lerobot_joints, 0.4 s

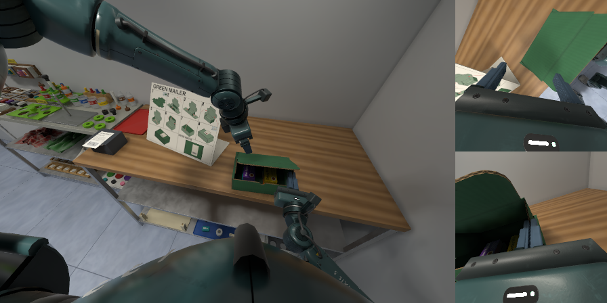R joints -7 25 -35 113 -72 -46 91, 473 -183 104, 99 -11 0, -11 -99 -8, 2. L joints 126 13 -128 102 96 -40 12, 509 -3 241, 42 -22 -88, -88 -31 -35, 96. Torso joints 441. Base. Head 6 44. Camera 111 9 553, 72 7 -69, 10 -99 0
{"right_j1.pos": -6.8, "right_j2.pos": 25.1, "right_j3.pos": -35.0, "right_j4.pos": 112.9, "right_j5.pos": -72.1, "right_j6.pos": -46.5, "right_j7.pos": 91.5, "right_grip.pos": 2, "left_j1.pos": 126.1, "left_j2.pos": 12.5, "left_j3.pos": -128.3, "left_j4.pos": 101.9, "left_j5.pos": 95.6, "left_j6.pos": -40.0, "left_j7.pos": 12.0, "left_grip.pos": 88, "t1.pos": 441.1, "forward.pos": 0.0, "left.pos": 0.0, "turn_left.pos": 0.0, "pan.pos": 6.0, "tilt.pos": 44.0}

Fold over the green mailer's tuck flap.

{"right_j1.pos": -6.7, "right_j2.pos": 24.9, "right_j3.pos": -35.0, "right_j4.pos": 112.7, "right_j5.pos": -71.8, "right_j6.pos": -46.7, "right_j7.pos": 91.2, "right_grip.pos": 0, "left_j1.pos": 117.0, "left_j2.pos": -2.6, "left_j3.pos": -119.0, "left_j4.pos": 76.6, "left_j5.pos": 113.4, "left_j6.pos": -60.3, "left_j7.pos": -15.0, "left_grip.pos": 100, "t1.pos": 441.9, "forward.pos": 0.0, "left.pos": 0.1, "turn_left.pos": 0.0, "pan.pos": 6.0, "tilt.pos": 44.0}
